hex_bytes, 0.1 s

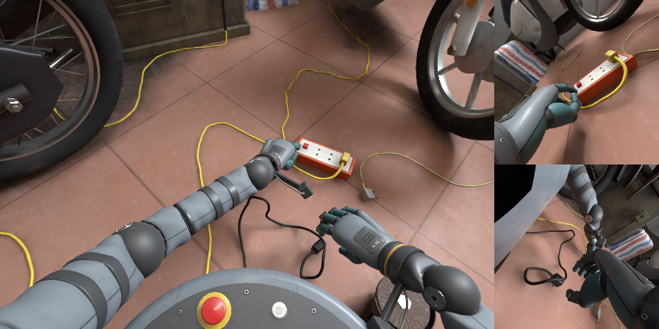R 180 548 181, -1 96 29, -66 -22 72, 38, tips 15 21 125, 21 74 125, 4 73 125, -13 73 122, -27 76 109. L 103 615 416, 13 96 25, -45 29 -85, 0, tips 33 -78 94, 29 -110 121, 5 -40 64, -10 -38 59, -22 -38 55. Camera 641, 0 83 56, 100 0 0

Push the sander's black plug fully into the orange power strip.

7CE81E85E8778368209FF800800800800800800800800800800800800800800800800800800800800800FFF800800800800800800800800800800800800800800800
